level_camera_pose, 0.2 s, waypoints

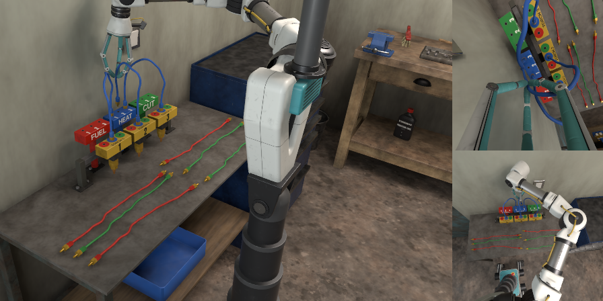R -325 609 1422, -11 99 2, 6 3 -100, 4, tips 0 -6 201, 6 4 201, -10 4 201. Base. Camera 929, 4 53 85, 100 -8 0
R419652605489599502506503400004t500500500i500500500m500500500 B500500500

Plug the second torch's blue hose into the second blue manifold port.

R419652605489599502506503400030t500524490i472483485m530484485
